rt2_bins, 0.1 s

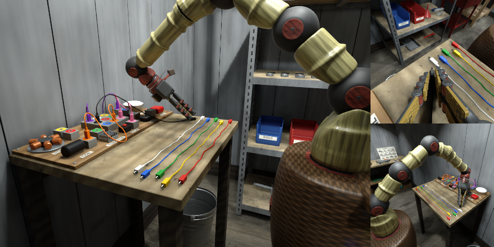R 567 -173 30, -60 -40 -69, -71 67 22, 14. Base. Camera 191 737 310, 37 -87 -31, -92 -39 0

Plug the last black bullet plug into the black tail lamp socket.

0 128 128 127 128 128 128 228 128 128 128
